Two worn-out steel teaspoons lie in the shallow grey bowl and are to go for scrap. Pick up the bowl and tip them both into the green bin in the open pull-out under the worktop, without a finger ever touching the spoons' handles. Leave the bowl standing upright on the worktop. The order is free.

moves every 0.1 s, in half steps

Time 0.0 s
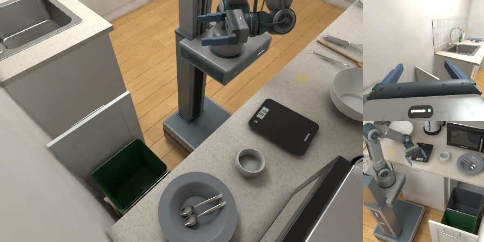C556 R508602400400507494495504600110e549533461

R500500500500500500493
R499502497499500497500
R499504493499498493488
R497508483498496486500
R493512473497494479492
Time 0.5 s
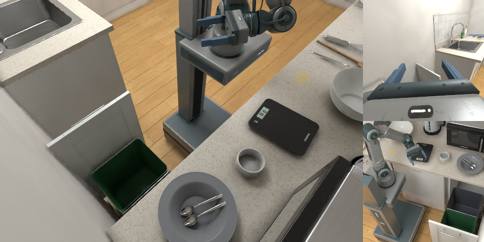C556 R508603398401514492493506600088e548533462

R490518465494492471500
R490522460494490464493
R491522456493488462500
R491522456493488462493
R490522454492488464500
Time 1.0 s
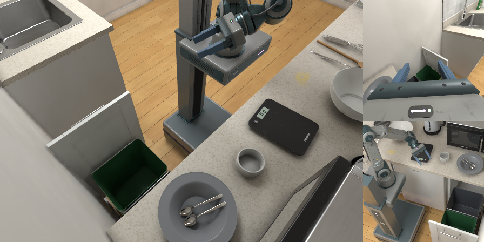C556 R505609387412544483488515598075e547533469

R490524454492488464493
R491524452491488463500
R491524452491488463494
R492526455490488465500
R495532454490488465492
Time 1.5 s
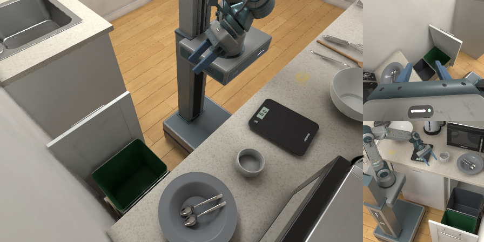C556 R503616374433568470485527595053e546533470

R499536453488488464500
R502540452488488464493
R505546450485488465500
R505552445483488466493
R507560442479490469500
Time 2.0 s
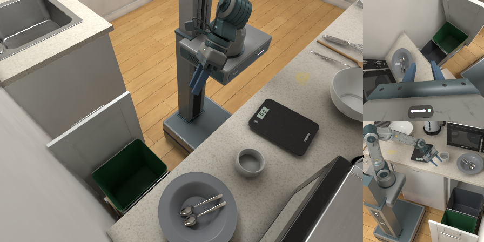C556 R504627363458580457487542590040e544533462

R507568437476492471493
R512578435474492471500
R516584435472492470493
R517584433471494472500e485530394
R519584430470494475500e490540383
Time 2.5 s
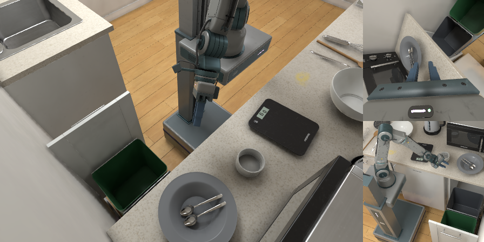C556 R506646346482575436496565576026e540538439

R519576430471494478500e490548383
R508566433471498482500e486554390
R506550448477500487500
R507534466484500493500
R506518483491500496500
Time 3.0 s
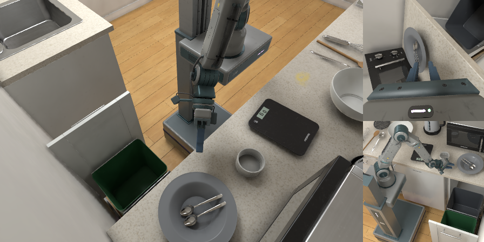C556 R509662330493559420505580559026e537549415

R502508495
hold
hold
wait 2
R501508492498500499500
R502520481496500500500
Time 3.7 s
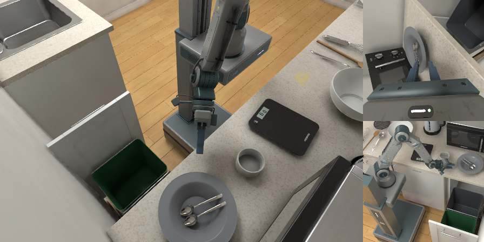C556 R509663329493559419506581558026e537551412

R500536461490500502500
R500548443486500502500
R498554427487500500500
R495552419488500501500
R495540429
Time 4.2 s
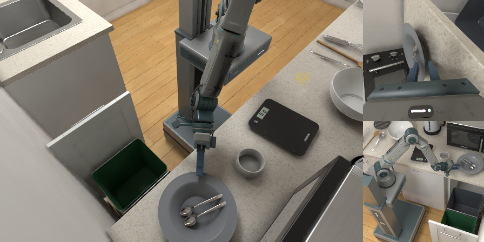C556 R508675314492550414504586550026e537566396

R495526447
R496514465
R497508477
R498506486
R500500491
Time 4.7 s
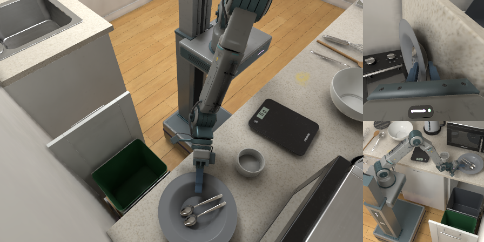C556 R508679304492549413504587549026e537573390

R499500497
R500500500
R500500500500500500474
hold
hold
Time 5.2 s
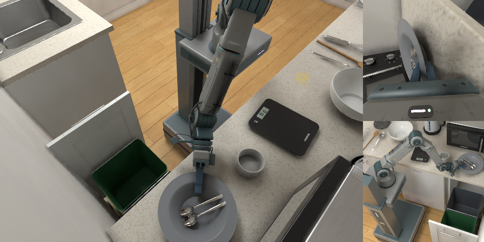C556 R508680304492550414504587550013e537573390

R500496500
hold
hold
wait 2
R499494502
hold
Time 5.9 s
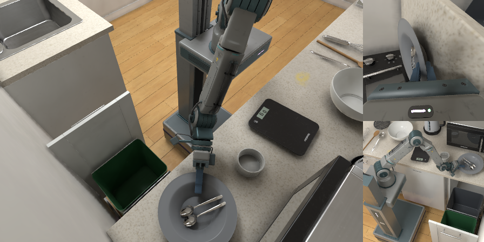C556 R507680304492551414504586551013e537573391

hold
hold
R498488504496500500500
R493478510496502500500
R482464520494506499500
R472450533494508499500
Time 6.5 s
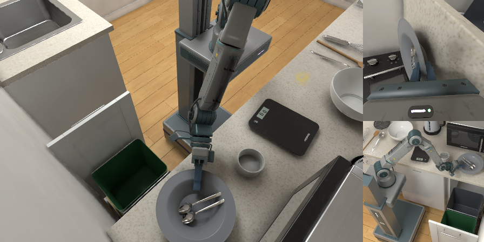C556 R506676306491550414505587550013e537570393

R458442549494512499500e487452543
R447442564496516500500
R438456577497518501500
R432472586498520499500
R431492589498520499500
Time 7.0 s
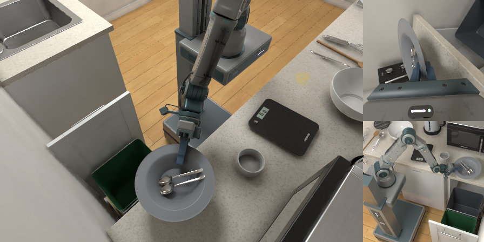C556 R492665323478549416513587548013e534558404

R431508589498522499500
R433524590498524499500
R435534589498524499500e469514490
R442546588498524499500e464526482
R448556586498524499500
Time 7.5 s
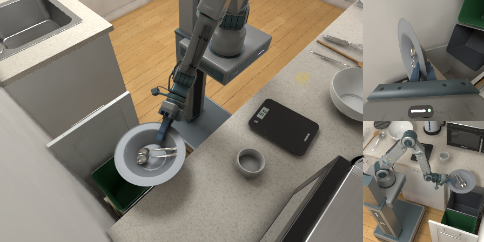C556 R475671347462550422524587544013e527560404

R456566581501526498500
R463574577501526498500
R470582570503526497500
R476590566504524495500
R485594561507524494500e470580455
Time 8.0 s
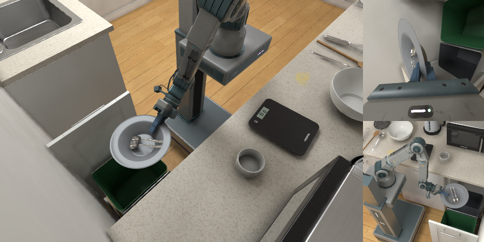C556 R465692367447554435537584540013e519576393

R489596559508524493500e472578461
R495590550511522490500e478568470
R499578541512518488500e482554481
R500552529509512491500e487534490
R501530518504508495500e492522494
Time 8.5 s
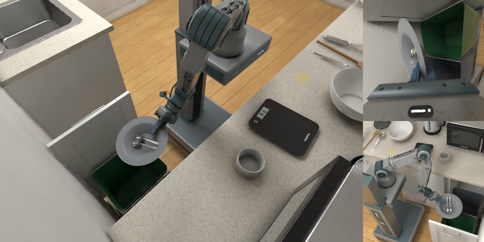C556 R464714379442566452552575540013e513591386

R499510506
hold
hold
hold
R502504505500502500500
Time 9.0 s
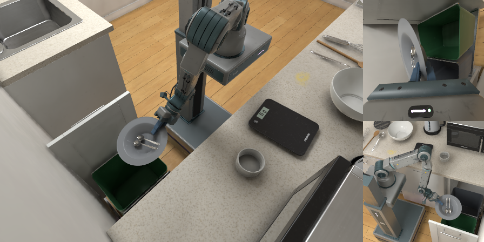C556 R464716380442567453554574540013e513592386

R500516509503504497500
R500534515509508491500
R500548520512510483500
R500556520516512479500
R499556517520512476500
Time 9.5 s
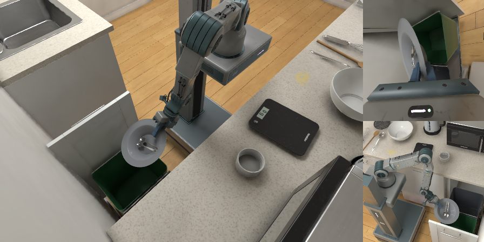C556 R464728384450581468568559544013e509595386

R497548507521512474500
R494538499519510473500
R490528489519508473500
R483520484521508474500
R477508478521506474500
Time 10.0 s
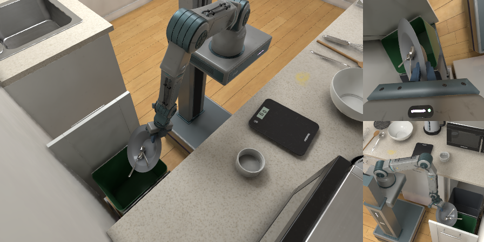C556 R461738382473596490584528546013e499596391

R472500479521506474500
R467488476521506474500
R468482474521504474500
R466476473519504473500e455524526
R467472476518504471500e459536518
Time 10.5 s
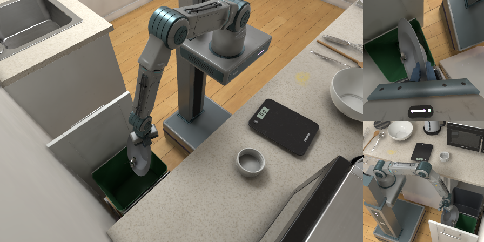C556 R453735376500599511590495544013e486599400

R468470479515504472500
R473472481511502476500
R483478488507502484500
R489484495505500489500
R495490498502500495500
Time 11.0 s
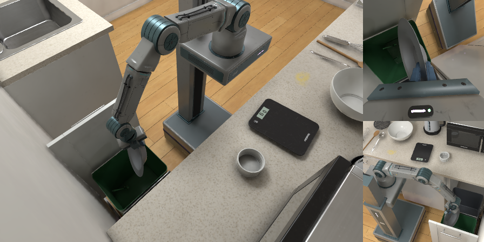C556 R448730372518596519587475542013e479607403

hold
hold
hold
hold
hold
